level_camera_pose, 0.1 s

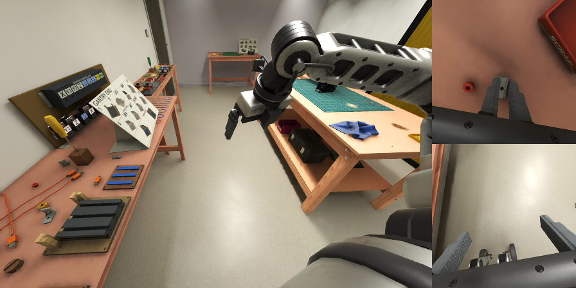R 88 227 334, -15 93 34, 91 0 40, 110. L -724 498 -274, 0 100 0, 35 0 -94, 15. Base. Camera 539, 0 64 77, 100 0 0
R522557333485593534591500540110 L319624181500600500535500406015 B500500500

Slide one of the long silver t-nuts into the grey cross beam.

L319625182500600500542500409015
